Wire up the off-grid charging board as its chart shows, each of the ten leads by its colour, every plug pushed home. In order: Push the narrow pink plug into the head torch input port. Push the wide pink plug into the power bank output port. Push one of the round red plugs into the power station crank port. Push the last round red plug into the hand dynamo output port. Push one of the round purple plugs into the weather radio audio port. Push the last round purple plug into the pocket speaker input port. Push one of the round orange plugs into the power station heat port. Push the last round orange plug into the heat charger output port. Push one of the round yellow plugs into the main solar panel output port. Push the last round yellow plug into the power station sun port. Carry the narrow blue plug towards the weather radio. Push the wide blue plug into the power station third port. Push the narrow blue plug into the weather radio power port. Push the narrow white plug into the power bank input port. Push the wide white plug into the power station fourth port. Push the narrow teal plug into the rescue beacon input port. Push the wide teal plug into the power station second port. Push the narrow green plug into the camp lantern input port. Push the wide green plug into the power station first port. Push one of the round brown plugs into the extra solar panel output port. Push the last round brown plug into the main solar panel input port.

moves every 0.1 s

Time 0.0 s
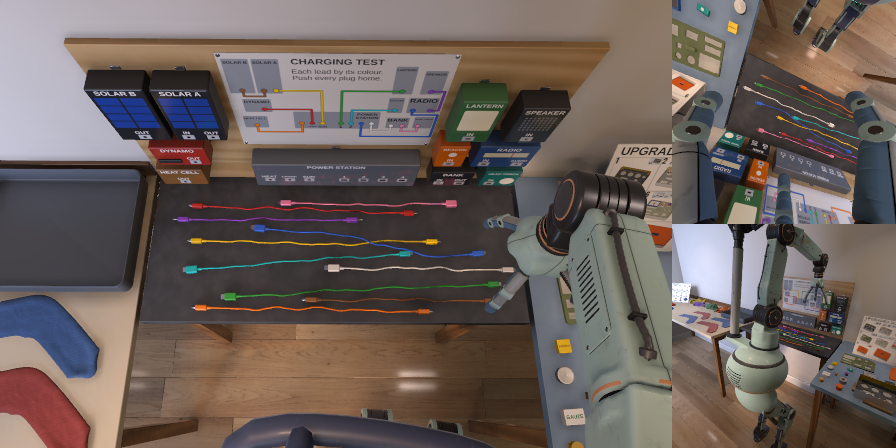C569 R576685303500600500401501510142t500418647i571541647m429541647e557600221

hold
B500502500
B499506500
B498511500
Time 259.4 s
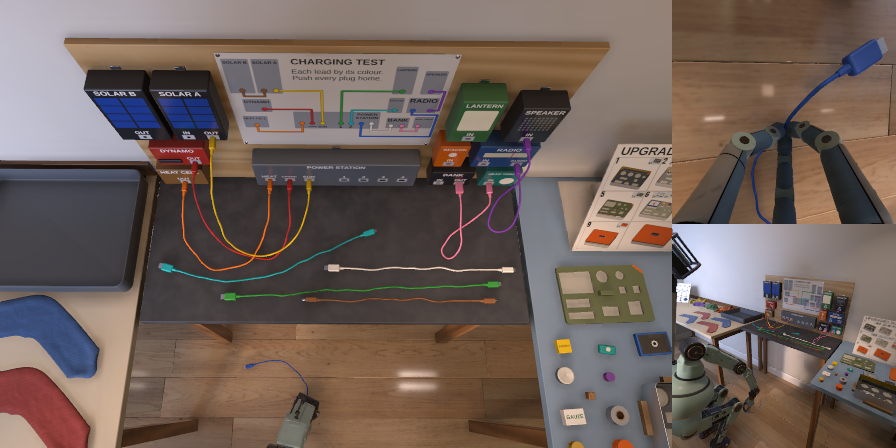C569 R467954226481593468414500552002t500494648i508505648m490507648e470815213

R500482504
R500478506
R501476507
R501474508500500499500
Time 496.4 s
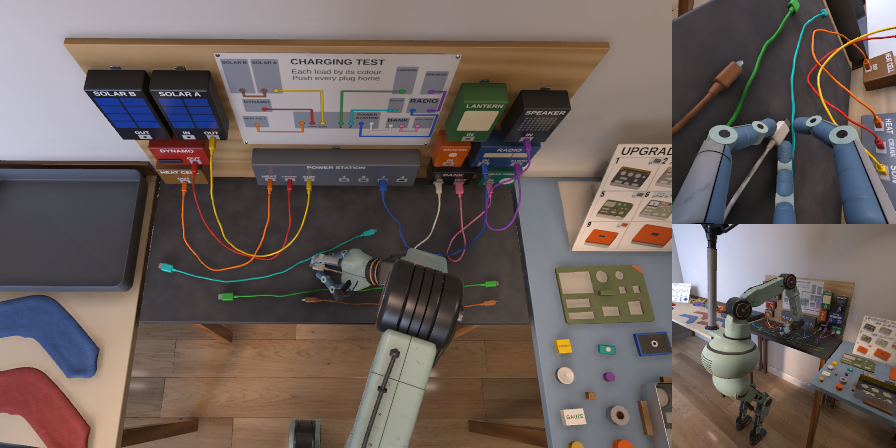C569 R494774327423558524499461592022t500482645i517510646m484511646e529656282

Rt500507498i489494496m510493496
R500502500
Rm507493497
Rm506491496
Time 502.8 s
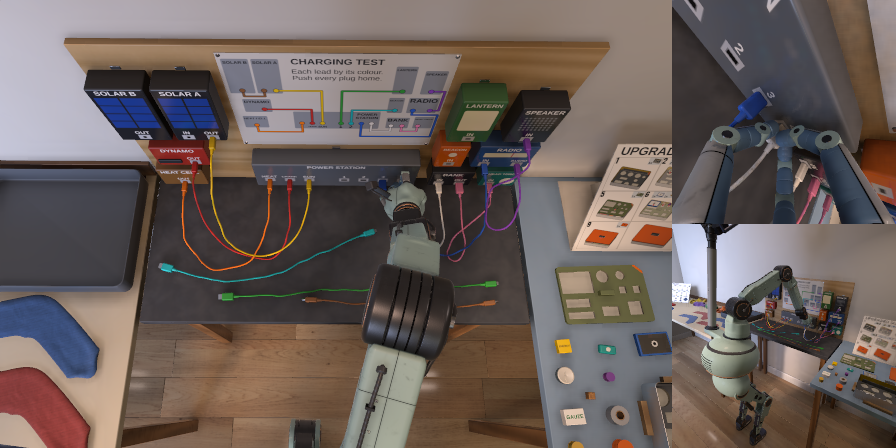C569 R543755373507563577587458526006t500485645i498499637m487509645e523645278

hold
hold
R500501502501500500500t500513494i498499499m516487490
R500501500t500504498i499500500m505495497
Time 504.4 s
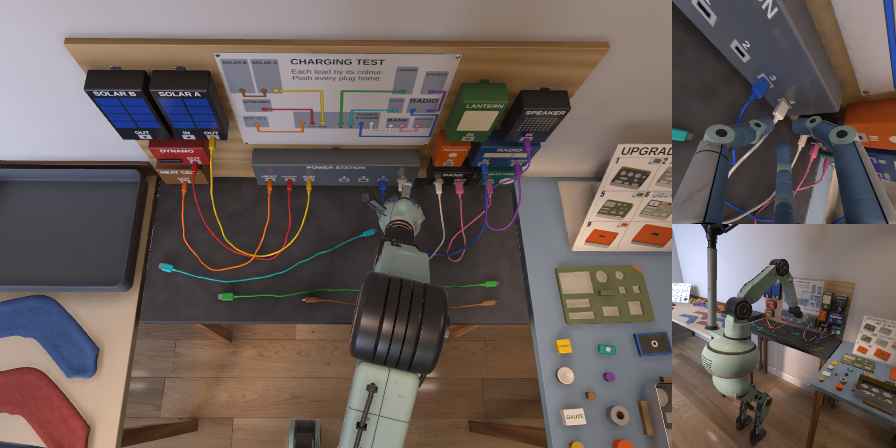C569 R542749362519560577590458511026t500478646i517510646m481511647e518634272

R487497456500518500500
R481501457500519500500
R472506461500520500500i501500500
R464510467501520500500
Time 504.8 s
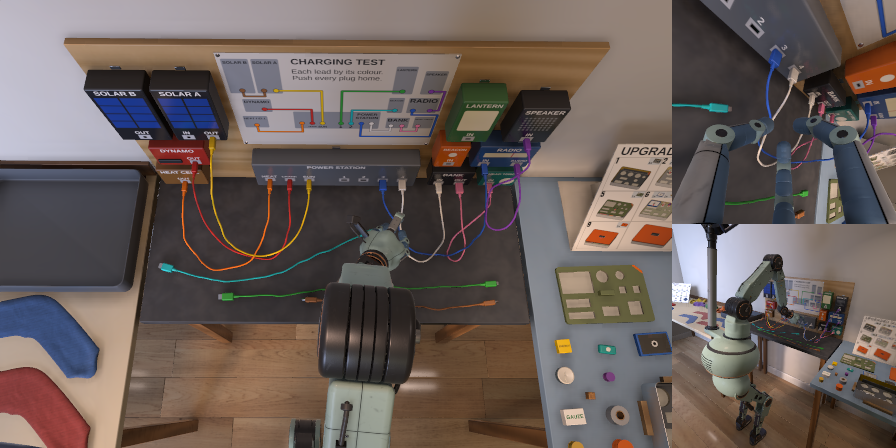C569 R535749341541560569589458483026t500478646i518511646m482510646e507629269

R458513471501520500500
R457515474500519500500
R458516482500520500500
R464515495501520500500
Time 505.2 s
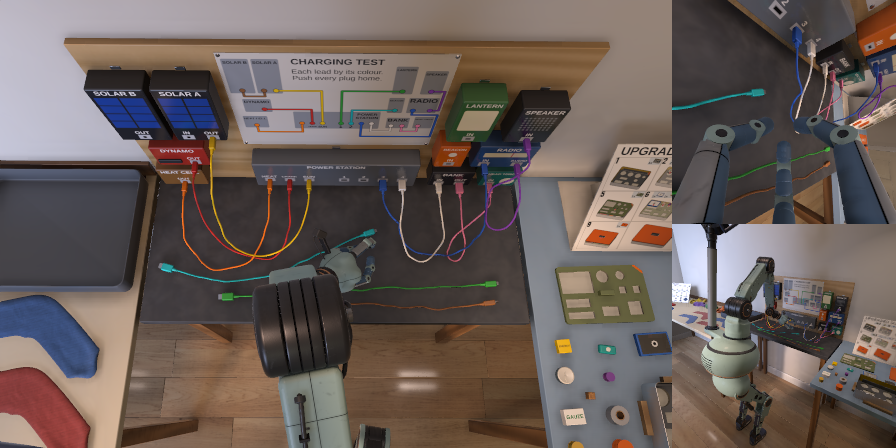C569 R518754330559559555580459457026t500478646i519510646m482510646e489634272

R473515515501519500500
R482514530500518500500
R491513532500516500500
R496512526500512500500
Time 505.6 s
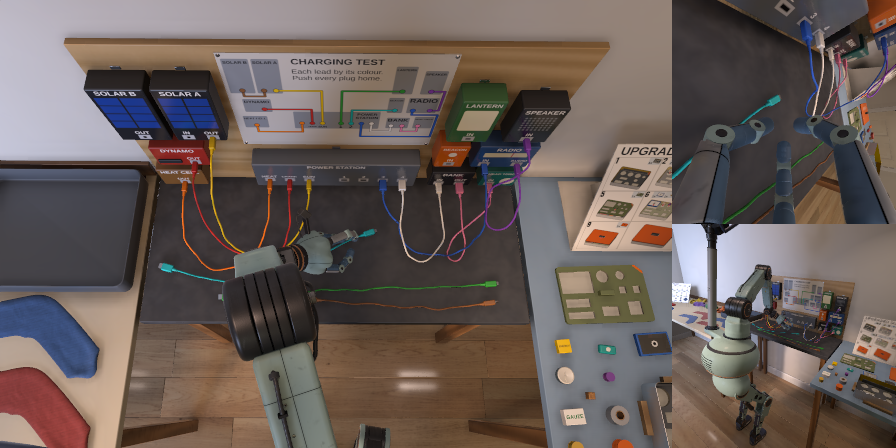C569 R510760337571558539568459439026t500478646i519510646m482510646e480647278

R501511517501509501500
R504511510501508501500
R506511505500507500500
R506510503500505500500
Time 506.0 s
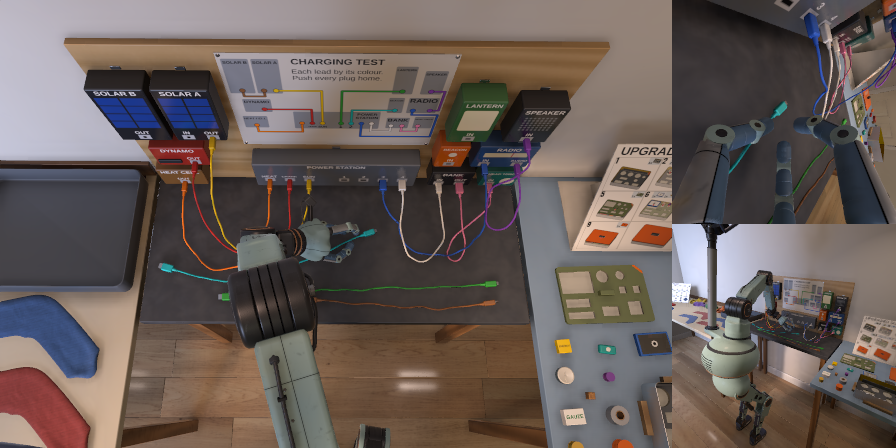C569 R511765344576558528557459429026t500478646i519510646m482510646e480655283

R504507501501503500500
R502503501501502500500
hold
R500501500
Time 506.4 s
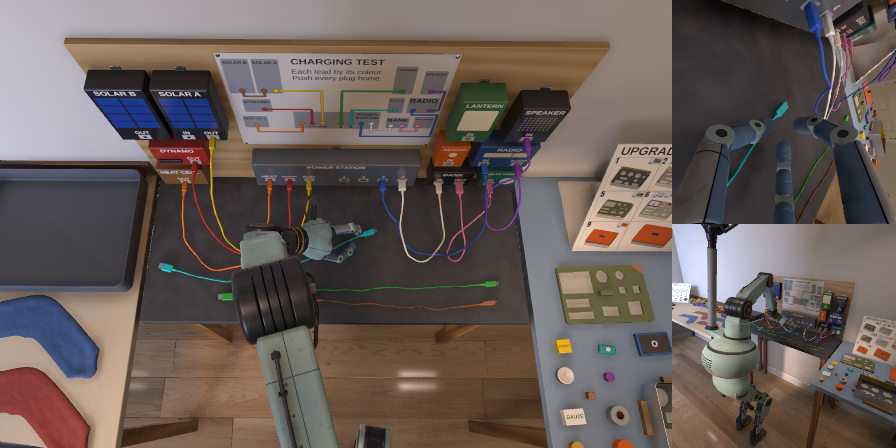C569 R512767344577558525554460426026t500478646i519510646m482510646e480658284

hold
hold
hold
R512501506500498500500
R524503512500495500500
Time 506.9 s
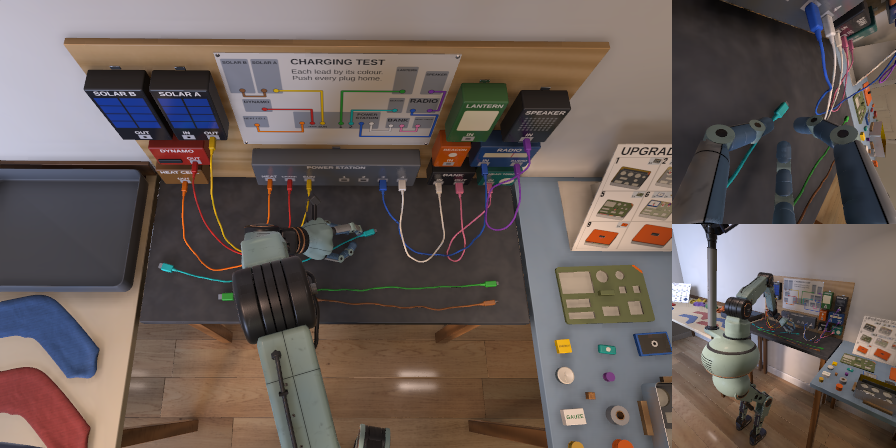C569 R514768345577558526555460427026t500478646i519510646m482510646e481658284

R524506512500495500500
R517507508500497500500
R510508505500498500500
R504508502
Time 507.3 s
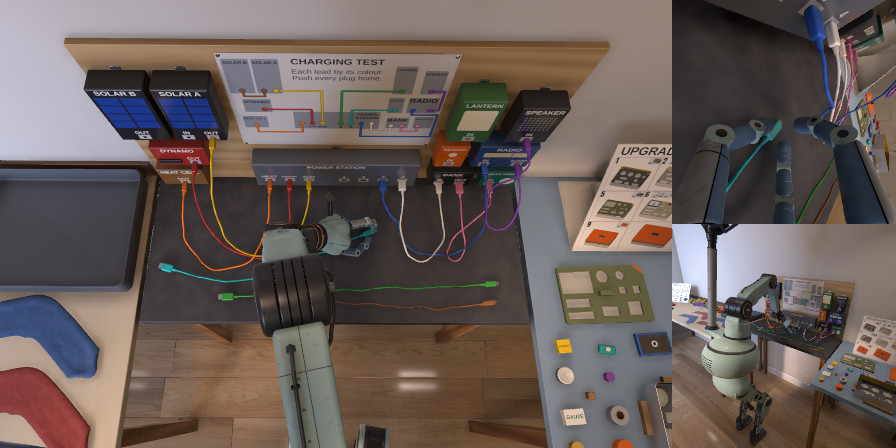C569 R522771349575558530559460430026t500478646i519510646m482510646e486660286

R501508500
R501508500t500505500i495498500m505497500
R501506501t500511500i490495500m509495500
Rt500503500i499499499m502499499
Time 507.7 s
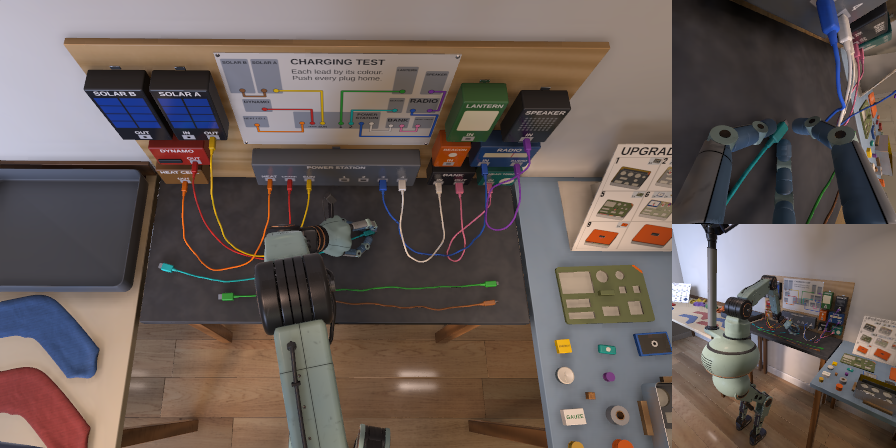C569 R523774349575558531559460430017t500484646i515509647m486508647e486662287

R500502500t500503499i495497497m505497497
R500502500t500503497i494496496m508494495
R500502500t500503498m507494496
Rt500503499
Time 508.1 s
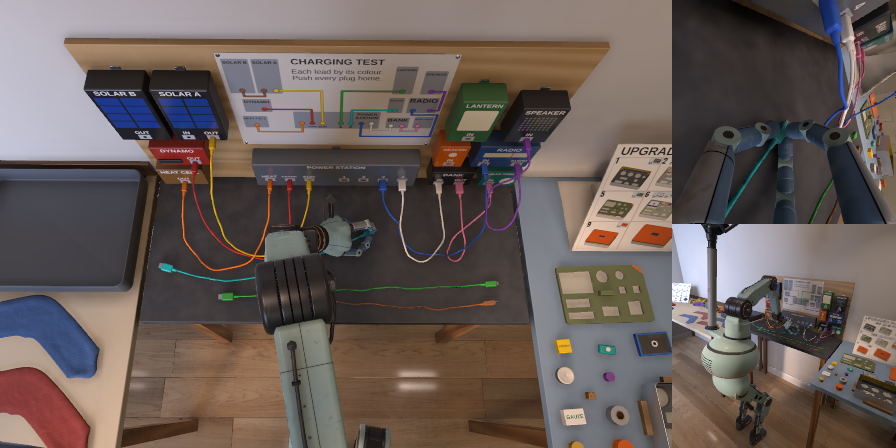C569 R523774349575558531559460430010t500486645i508505643m489509645e486663287

Rt500503499m505493497
hold
hold
R501492499
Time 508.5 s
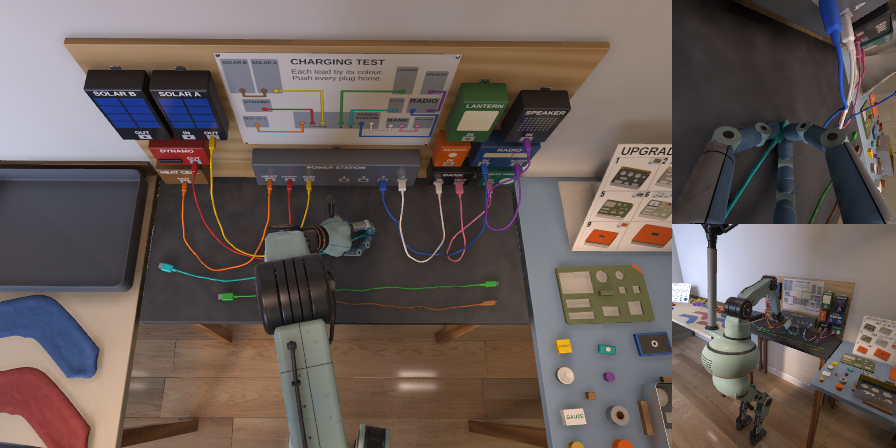C569 R523774349575558531559460430008t500486645i507504643m489509646e486663287

R502483497500502500500
R506480490500506500500t500503499i501501501m503494498
R511484480499510500500t500501499i504502502m500495499
R517486473500514500500
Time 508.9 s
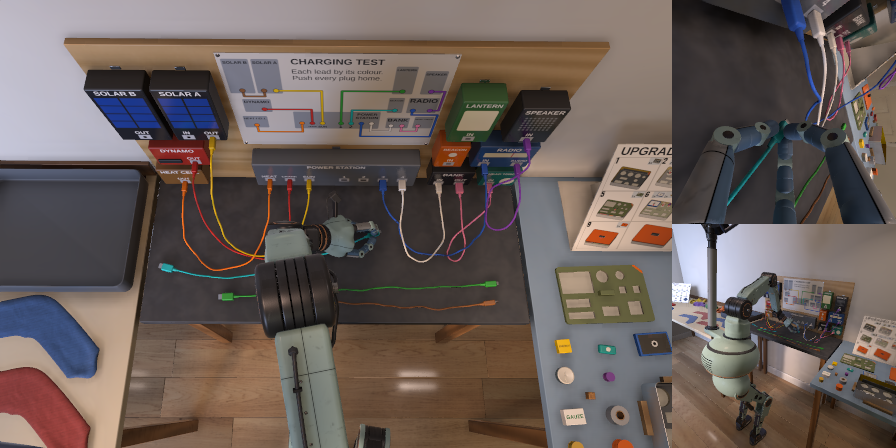C569 R525767345577558524554460426010t500484646i508504643m488508646e488656285

R522488468500516500500t500502499i502501501
R528490466500517500500t500504499m503496498
R534491466500517500500i498499499
R540496469499514500500t500505498i497499499m505496497
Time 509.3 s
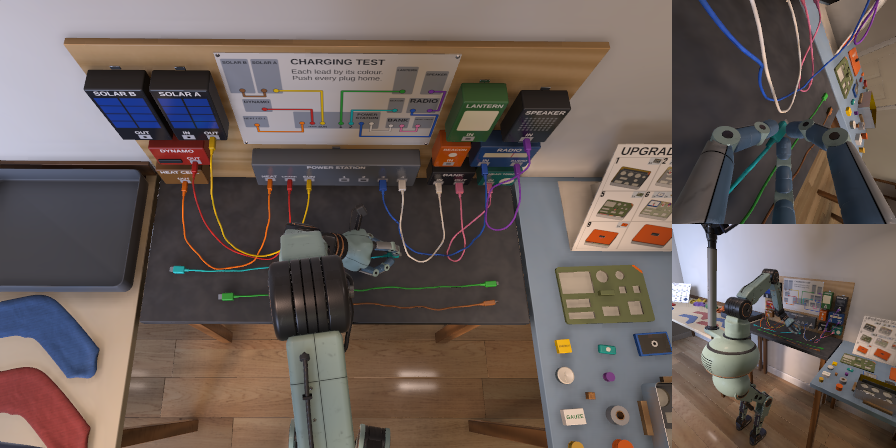C569 R537762330581559506535461415012t500484646i510505644m487507646e493650283

R544499473499511500500t500506498m506495497
R544502478500508499500t500504498i499500499m504495497
R541503483500505499500t500502499i503501501m501496499
R535504488500503500500m500496499
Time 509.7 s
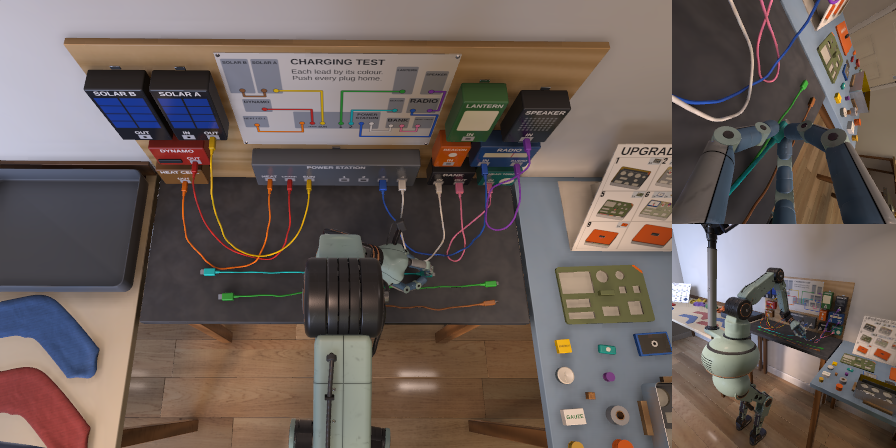C569 R556763319581558495524460412010t500484646i508505643m488508646e504649283

R528504493
R523503496t500502499i501501501
R521503497
R521504498
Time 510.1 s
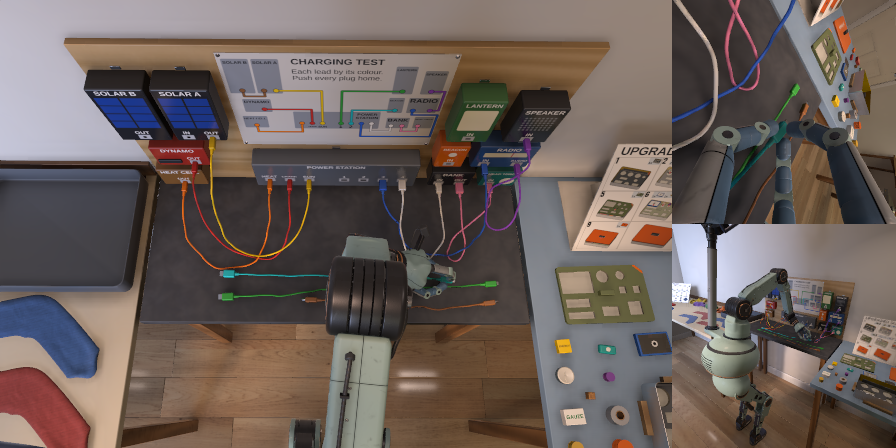C569 R567764317581559494523460411013t500484646i511506645m486507646e511649282

R521504499
R521504499500499500500
R520505500
R521505500500499500500
